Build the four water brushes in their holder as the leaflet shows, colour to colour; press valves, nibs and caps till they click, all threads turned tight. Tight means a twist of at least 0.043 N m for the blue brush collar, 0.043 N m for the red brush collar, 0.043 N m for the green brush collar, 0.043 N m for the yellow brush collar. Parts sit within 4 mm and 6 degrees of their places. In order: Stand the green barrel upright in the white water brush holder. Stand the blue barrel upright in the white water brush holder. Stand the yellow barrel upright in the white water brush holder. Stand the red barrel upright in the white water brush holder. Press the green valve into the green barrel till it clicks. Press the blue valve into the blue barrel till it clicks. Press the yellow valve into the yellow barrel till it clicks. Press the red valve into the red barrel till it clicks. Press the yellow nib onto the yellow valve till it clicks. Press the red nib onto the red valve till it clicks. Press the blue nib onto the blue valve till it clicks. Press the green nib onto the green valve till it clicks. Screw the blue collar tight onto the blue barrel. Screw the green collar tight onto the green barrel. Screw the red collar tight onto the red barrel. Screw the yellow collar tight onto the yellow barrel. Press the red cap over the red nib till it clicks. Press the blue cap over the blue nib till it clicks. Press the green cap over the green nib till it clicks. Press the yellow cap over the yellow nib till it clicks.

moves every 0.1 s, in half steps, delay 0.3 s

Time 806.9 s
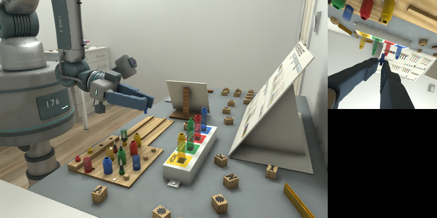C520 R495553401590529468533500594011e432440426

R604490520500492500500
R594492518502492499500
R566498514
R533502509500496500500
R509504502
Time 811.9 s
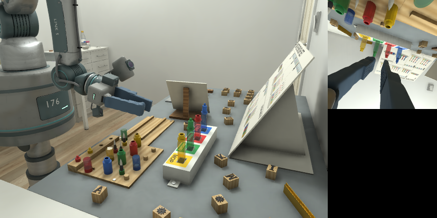C520 R485555397590529468534498594019e425441416

R398520469500508500500
R421542476500506500500
R453566487500504500500
R481568495
R494550501
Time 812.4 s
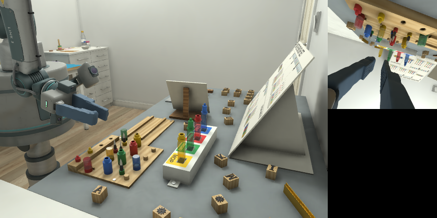C520 R461557389588528462540499592019e410445402

R497526503
hold
R499500503
hold
hold
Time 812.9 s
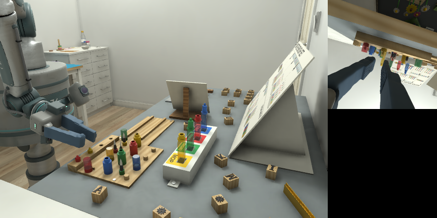C520 R455571387588528461541499591019e407461393

R503500501498500501500
R506504499
R508512499497500499500
R505520498
R502522499
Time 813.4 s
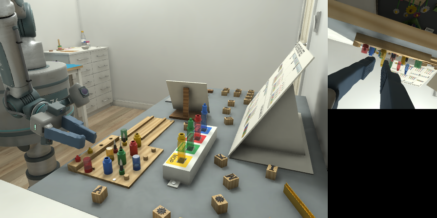C520 R455572386587528460541500591019e408462393

R498516501
R497508499
hold
R498500501
hold
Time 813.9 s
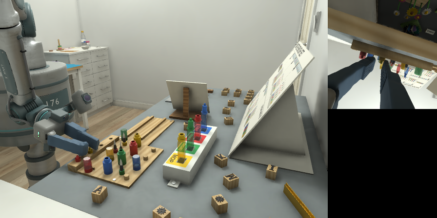C520 R456576386588527460541500591019e409467391

hold
R498498501500502500488
hold
hold
hold
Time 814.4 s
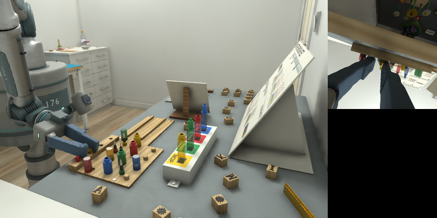C520 R456577385588527460541500591019e409467391

hold
R499490503
R499482503
R499458503
R499434503
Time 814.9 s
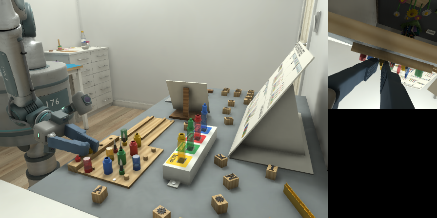C520 R456577385587527460542500591011e409467391

R508416498
R524410495
R553424486500498500500
R582448477
R602470468
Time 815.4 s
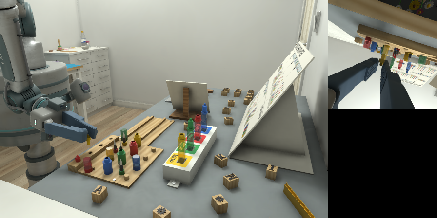C520 R456565385587528459542500591011e408454396

R608480467
R606484468
R606486468501502502500
R607488470
R607488469503500501500
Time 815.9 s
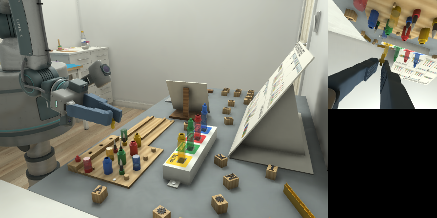C520 R480553377588528460541500591011e418441411

R602488469
R594488470
R571494479
R539504490
R512506497
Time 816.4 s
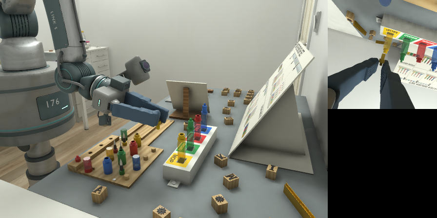C520 R507551369587529461541499591011e428443418

R501502502
hold
hold
hold
hold
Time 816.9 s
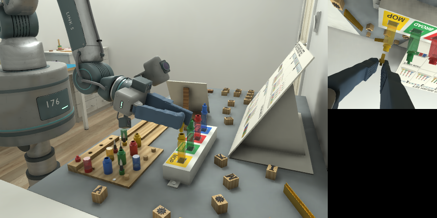C520 R515552366587529461542499591011e430445418

R500498504
R501500506
R500504504
R499508503
R499510503
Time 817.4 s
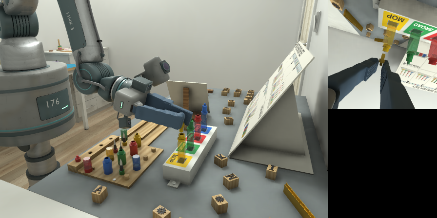C520 R515552366587529461542499591011e430445418

R499508503
R499506503
R499508503
R499510503
R499512503
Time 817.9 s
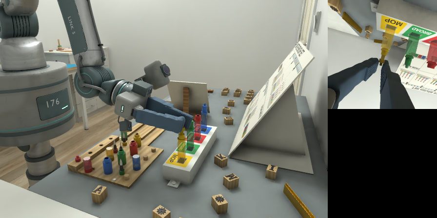C520 R515554367587529461542499591011e431447418

R499514503
R499514503
R499514503
R499498503
hold
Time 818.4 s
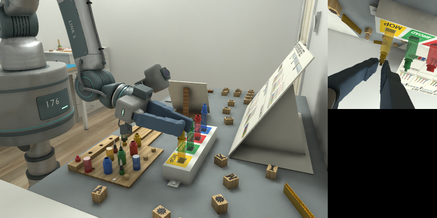C520 R515556367587529460542499591011e432449417

hold
hold
hold
hold
R499498503500500500510
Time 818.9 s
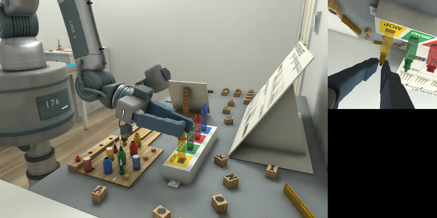C520 R515556367587529460542499591011e432449417

R499498503500500500508
hold
hold
hold
hold
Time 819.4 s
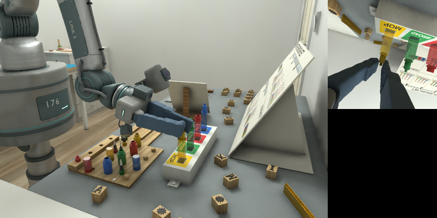C520 R515557367587529461542499591018e432449417

R488490507
R468482518
R451480523
R440486521
R422494516
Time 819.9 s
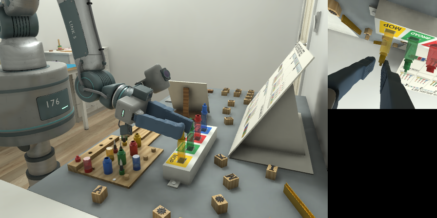C520 R514556367587529461542499591019e432449417

R399500513
R384504513
R377506514
R377506514497500499500
R376506514
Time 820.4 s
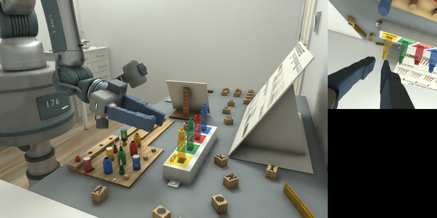C520 R494554372587529460542499591019e421442413

R377510515
R379514515
R400534512
R433564508
R467574504
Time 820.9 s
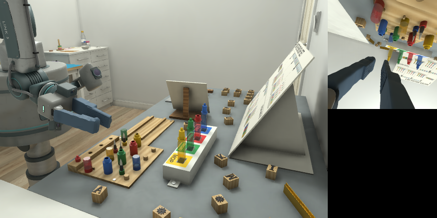C520 R463556375587528460542499591019e404443400

R488560503
R495534504
hold
hold
R498498501
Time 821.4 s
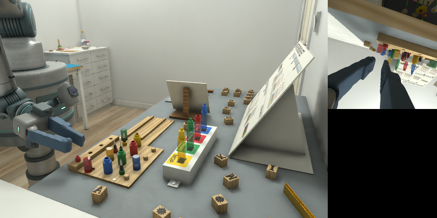C520 R450569376587528460542499591019e398457390

hold
R501500502499500498500
R504504500497498499500
R506512499
R504522498
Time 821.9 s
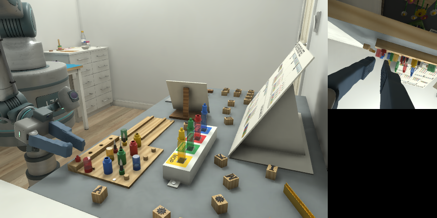C520 R450571376587528460542499591019e398459389

R502522499
R500516500
R498508501
hold
hold
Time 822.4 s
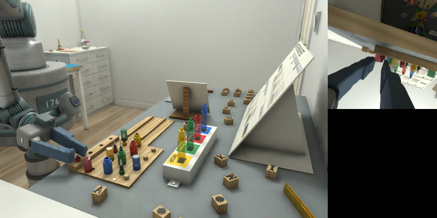C520 R451576376588527461541500591019e399465388

R498504501
hold
hold
R499500503
R500492504
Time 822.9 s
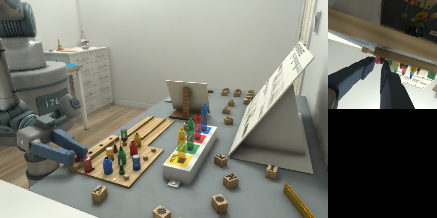C520 R451576375588527461541500591019e399465388

hold
R500496504
R499500503
R499502503
hold
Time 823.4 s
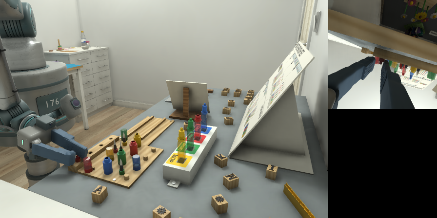C520 R452576376588527461541500591019e400465388

R498498501
R498498501
hold
hold
hold
